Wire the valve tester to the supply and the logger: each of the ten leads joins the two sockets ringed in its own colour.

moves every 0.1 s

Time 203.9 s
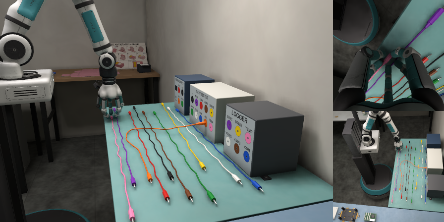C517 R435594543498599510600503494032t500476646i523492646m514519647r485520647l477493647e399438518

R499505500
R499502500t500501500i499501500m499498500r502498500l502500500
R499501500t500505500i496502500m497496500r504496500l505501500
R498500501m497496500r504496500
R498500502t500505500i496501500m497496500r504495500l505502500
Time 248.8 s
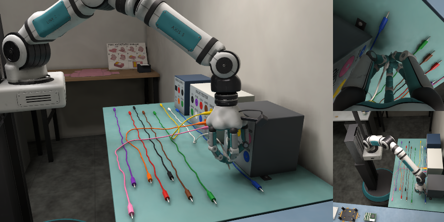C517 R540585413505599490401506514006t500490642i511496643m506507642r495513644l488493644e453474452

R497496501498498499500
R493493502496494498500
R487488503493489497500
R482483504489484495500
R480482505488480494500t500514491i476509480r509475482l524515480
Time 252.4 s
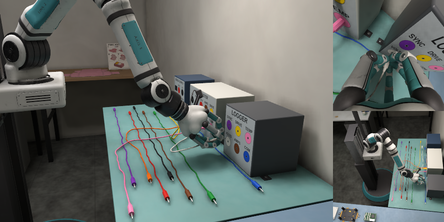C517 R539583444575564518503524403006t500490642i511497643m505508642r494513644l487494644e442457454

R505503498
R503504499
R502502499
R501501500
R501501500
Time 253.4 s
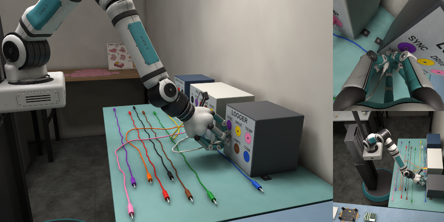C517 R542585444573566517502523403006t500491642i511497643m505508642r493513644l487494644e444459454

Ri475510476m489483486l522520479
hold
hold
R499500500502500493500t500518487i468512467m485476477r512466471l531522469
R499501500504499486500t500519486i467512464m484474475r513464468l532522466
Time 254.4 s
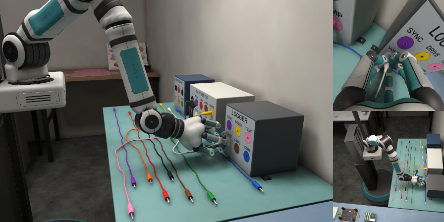C517 R543586444592533523513529405005t500492641i508499640m504508642r494512644l487495644e449470448

R500499500504499484500
R501498500501500495500
R503496501498501507500m484473472r514464466l531522466
R504495502497500512500
R505496502497500511500r513465467
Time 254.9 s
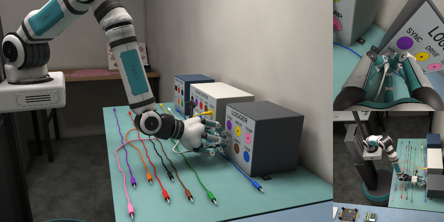C517 R543586444590536522512529405005t500492641i508498640m505508642r494512643l488495643e449471447

R506498502499500504500
R507499502501500497500
R509500502502500493500
R511500503502500491500
R512499503501500493500t500521483m482473470r520469468l534513468
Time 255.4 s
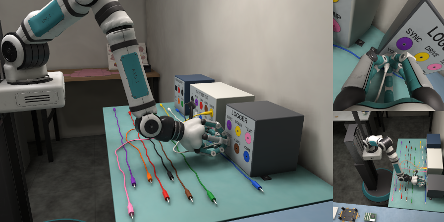C517 R544586444593530523513530406005t500492641i508498640m505508642r494512643l488495643e450473447

R513499503
R516498504
R514499503
R514499503
hold
hold
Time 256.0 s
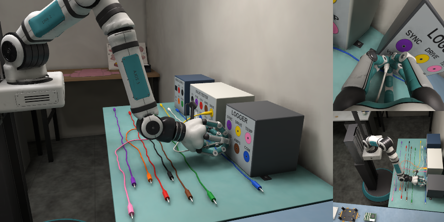C517 R545585444593529523514530406004t500492641i507499640m504508641r494512643l490492642e451474447

R507499502
R501499500
R499499500500500500500
R499499500
R499499500
hold
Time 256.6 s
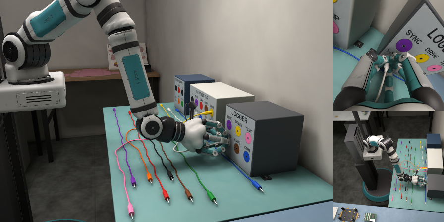C517 R545585444593529523514529405004t500492641i507498640m504508641r494512643l489492643e451473447

hold
Rt500511492i485505488m490485487r511482486l518509486
Rt500501500i499500500m500499500r500499500l501500500
Rt500499500i501500500m500501500r500501500l500501500
Rl500500499
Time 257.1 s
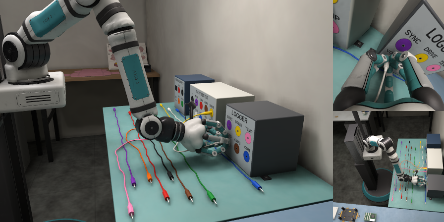C517 R545585444593528523514529405010t500489642i510497642m505510642r493515644l487491644e451473447

Rt500500499m500500499r501500499l501501499
Rt500500499i499500499m500500499r500500499l501501499
Rt500493502i506498502m505505502r497503501l495501501
Rm505505502l494501501
Rt500494502i506498502m504505502r497502501l494501501
Rt500495502i506498502m504504502r497502501l496501501
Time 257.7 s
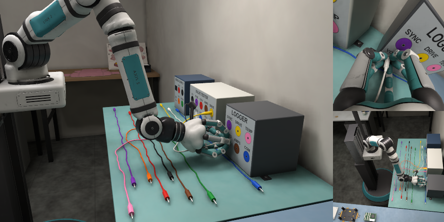C517 R545585444593529522514530405021t500482644i516496643m510515644r490517645l481492645e451473447

R498499500t500495502i505498502
R497498500i505498503m502502501l499500501
R494495499t500497502i505498503
R488492498t500499500i504498502r499500500
R483488496l499500500
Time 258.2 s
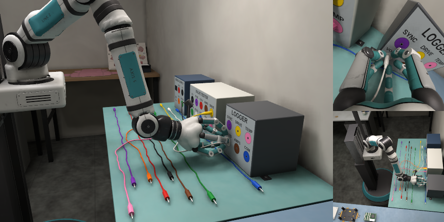C517 R541583443593529523514530405028t500478646i522493646m512517645r488518646l479492646e449471446

R481485495t500499500m501501501r499501501
R483485496m501502501r499501501l498500501
R487489497t500499501
R492493499
Rm501501500r499500500
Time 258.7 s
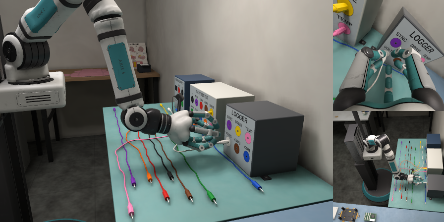C517 R534578442593529522514530405031t500477646i522493646m513519646r487519647l477492647e444465445

R499498500
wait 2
R499499501
R499499502 B500499500
R499499503 B499497500
R499498504 B499495500
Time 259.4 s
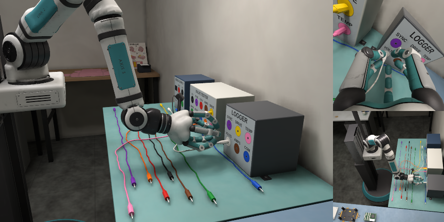C517 R535578442593529522514530405031t500477646i522493646m514520646r486519647l477492647e444465445

R498498505 B498494500
R499499507 B498494500
R498499508 B498493500
R498499509 B498491500
R498499510 B497489500
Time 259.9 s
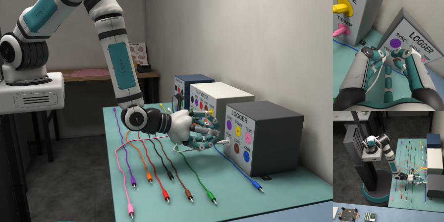C517 R535578441593529522514530405031t500477646i522493646m514520646r486519647l477492647e445464443

R498499511 B496488500
R498499512 B496488500
R498499513 B496487500
R498500515 B496486500
R498499515 B496486500
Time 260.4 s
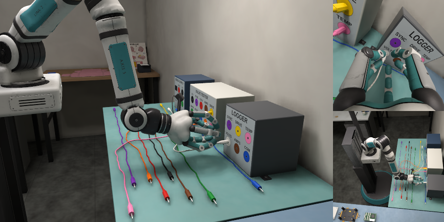C517 R534578441593529522514530405031t500477646i522493646m514520646r486519647l477492647e447463440

R498499515 B496485500
R498499515 B496485500
R498499515 B496484500
R498498516 B496484500
R498498516 B495484500
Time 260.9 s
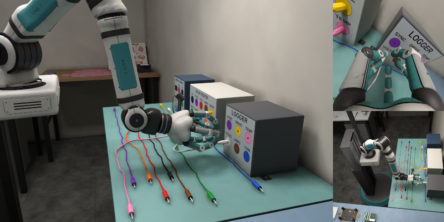C517 R535578441593529522514530405031t500477646i522493646m514520646r486519647l477492647e449462436

R498499516 B495484500
R498499516 B495484500
R499499516 B496484500
R498499515 B496485500
R498500515 B496485500
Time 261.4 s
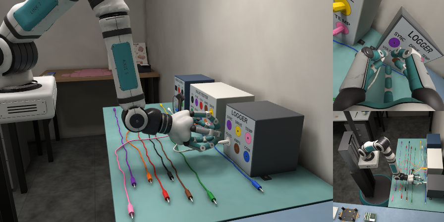C517 R535578441593529522514530405031t500477646i522493646m514520646r486519647l477492647e450462433

R498499514 B496486500
R498499513 B496487500
R498499512 B496487500
R498499512 B496488500
R499499510 B497489500
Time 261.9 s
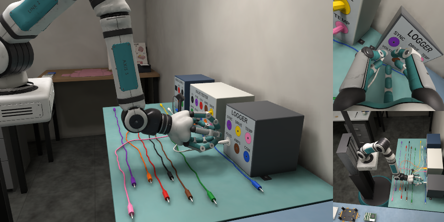C517 R535578440593529522514530405031t500477646i522493646m514520646r486519647l477492647e452461430

R499499509 B498491500
R499499508 B498492500
R498499507 B498493500
R498499506 B498494500
R499499505 B498495500
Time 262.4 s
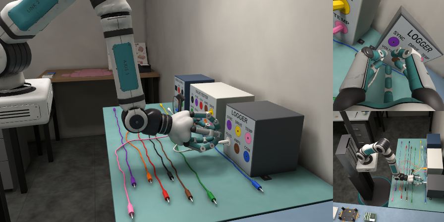C517 R535578440593529522514530405031t500477646i522493646m514520646r486519647l477492647e452461429

R499499503 B499496500
hold
R499499501
hold
hold
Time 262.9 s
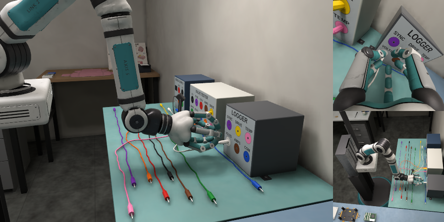C517 R535578440593529523514530405031t500477646i522493646m514520646r486519647l477492647e453461429

hold
R498496498497500502500t500499500i501500500r500501500l499500500
R496493496494500504500t500495500i504499500m503503500r497504500l496499500
R493488493489500507500t500492500i508497500m505506500r495506500l493498500
R491484490484500510500t500490500i510497500m506508500r494508500l490497500
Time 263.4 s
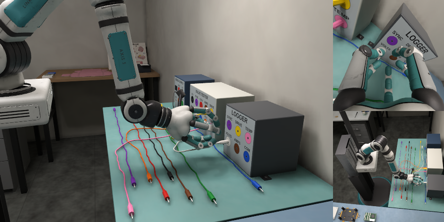C517 R533575438590539518512519402042t500470647i527491646m517523646r483523646l473491647e448455430

R491481488481499512500t500489500i511496500m507509500r493509500l489497500
R490480487480499514500t500489500i511496500m507510500r493510500l489497500
R491481485480498515500t500489500i511496500m507510500r493510500l489497500
R491483484481497516500t500489500i511496500m507510500r493510500l489496500
R492485483482495516500t500489500i512496500m507510500r493510500l488496500
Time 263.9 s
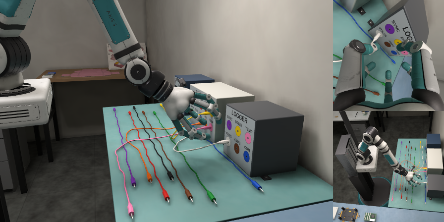C517 R528566430576565503516486402077t500453647i543486646m527537646r473537647l457486647e428440433

R493486483483494517500t500489500i512496500m507510500r493510500l488496500
R495489483484493517500t500489500i512497500m507510500r493510500l488496500
R496492483485493516500t500489500i511497500m507509500r493509500l489496500
R497495482486491517500t500489500i511497500m507509500r493509500l489497500
R498496482488490519500t500489500i511496500m507509500r493509500l489497500
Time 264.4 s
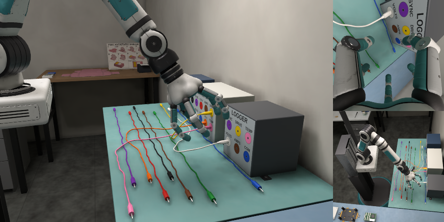C517 R525562420553585491538467414112t500436647i560481647m538551646r462551647l440480647e422436434

R499499481489490520500t500489500i511496500m507510500r493510500l489497500
R500501481490489520500t500489500i511496500m507510500r493510500l489496500
R502504481493488521500t500489500i511496500m507510500r493510500l489496500
R504507480495488521500t500489500i511497500m506509500r494509500l489496500
R506511480497488521500t500490500i511497500m506509500r494509500l489496500
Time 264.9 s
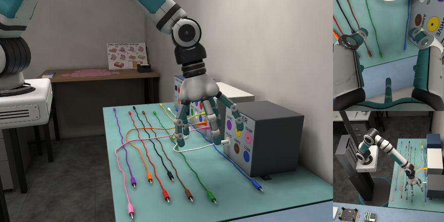C517 R526565410520597487567477430148t500418647i578475647m548566647r452566647l422475647e431442431

R507514481499487520500t500492501i510497500m506508500r494508500l490497500
R509518482502485519500t500494500i506498500
R511521483503484518500
R513524485504484516500
R513524487505484514500l501500500
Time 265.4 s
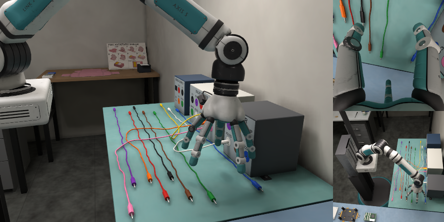C517 R531577401489599493588507453158t500410647i586472647m553573647r447573647l414472647e451460424

R510519490505488510500
R506513494503492505500
R502506498501496502500
R500501500
hold
hold
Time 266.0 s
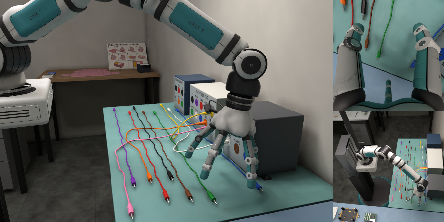C517 R534582399481598495591516463158t500410647i586472647m553573647r447573647l415472647e458471421

R502503501
R506507502
R509512503500499499500
R510514503
R506514502
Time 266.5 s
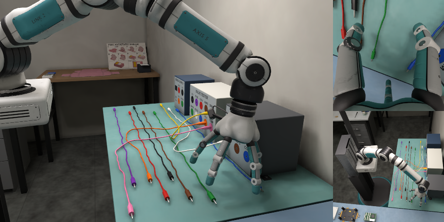C517 R538587400482598495592515463158t500410647i586472647m553573647r447573647l415472647e461476421

R502511501
R499507500
R497506500
R493504499
R489501498
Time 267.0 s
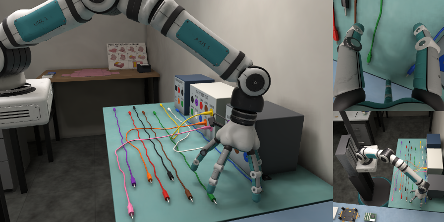C517 R537592400482598495592515463158t500410647i586472647m553573647r447573647l415472647e462478421

R485499496
R482499496
R481499496
R482499496
R486499496
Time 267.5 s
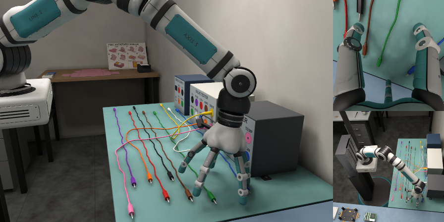C517 R529592398482598495592515463158t500410647i586472647m554573647r447573647l415472647e458472420

R490498497m499499500
R495499499
hold
Rm499500500
hold
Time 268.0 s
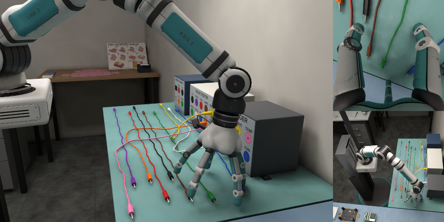C517 R527592397482598495592515463158t500410647i586472647m553573646r447573647l415472647e457470420

hold
R499496500t500502500i497501500r502498500l502501500
R500491500t500506500i494502500r504495500l505502500
R500485500501499500500t500509500i492503500r505493500l508503500
R500481501501497500500t500510499i491503499r506492499l509503499
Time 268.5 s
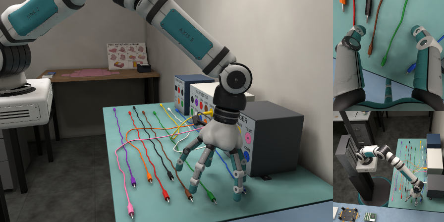C517 R527588397482598495592515464156t500416647i580474647m553573646r451568647l420474647e456468420

R497481500502491501500t500509499i490503499r506492499l509503499
R494485500503483501500t500507499i490503499r506492499l509503499
R490490499504476500500t500505500i490503500r506492500l510503500
R489494499505471500500t500505500i490503500r506492500l510503500
R490496499505468500500t500505500i489503500r506491500l511503500
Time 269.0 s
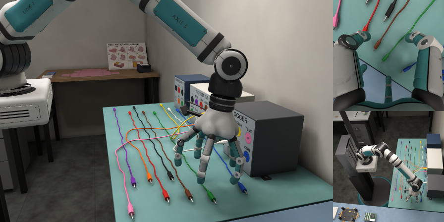C517 R524582396483598495599517499137t500428646i564479646m553573646r460555647l435479647e452463420

R491496500505467500500t500506500i489503500r507491500l511504500
R493496500504467500500t500506500i489504500r507491500l511504500
R495496500504468500500t500507500i489504500r507491500l511504500
R496496501504468500500t500507500i489504500r507490500l511503500
R498496502504467500500t500507500i489504500r507490500l511503500
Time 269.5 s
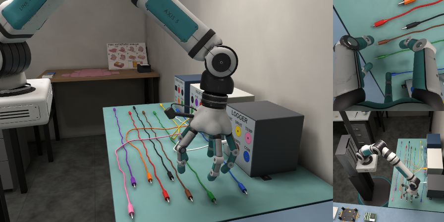C517 R521580396486599494580514558120t500438646i548485646m553573646r470542647l451484647e449458421

R500496502503467500500t500507500i489504500r507490500l511504500
R501497503503468500500t500507500i489503500r507490500l511504500
R503498503503468499500t500508500i489503500r507490500l511504500
R504498503503467499500t500509500i489503500r507491500l512504500
R505498504502467500500t500510500i489504500r507491500l512504500
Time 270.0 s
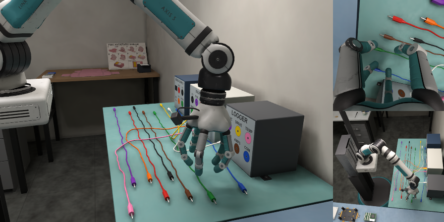C517 R522579398491599493532509594100t500450646i532489647m553573646r480527647l468490647e448457422

R507498504501467500500t500511500i493502500r503495500l505502500
R509499504501467499500t500511500i495502500r503495500l505501500
R510499504501467499500t500511500i496501500r502497500l504501500
R511499505501467500500t500511500
R512500506501468500500t500511500
